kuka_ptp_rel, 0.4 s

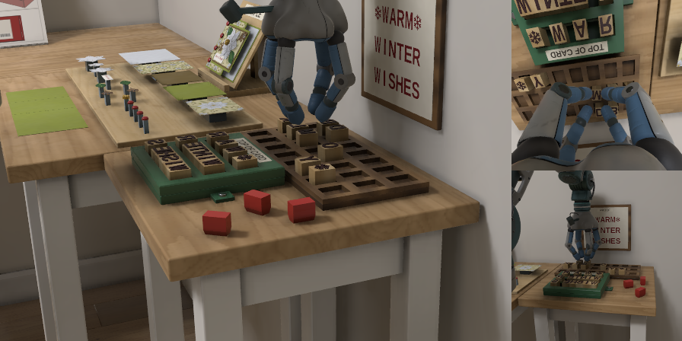R joints 28 -14 33 84 0 63 -46, 639 -188 65, 0 0 -100, 85 53 0, 30, tips 0 -24 158, 24 0 158, 0 24 158, -24 0 157. Torso joints 515. Base. Camera 155 -1108 337, 38 86 -33, 91 -41 -4

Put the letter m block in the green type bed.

PTP_REL {A1 -0.06, A2 0.09, A3 2.18, A4 1.55, A5 0.02, A6 -3.72, A7 0.95}
GRIP(30.2)
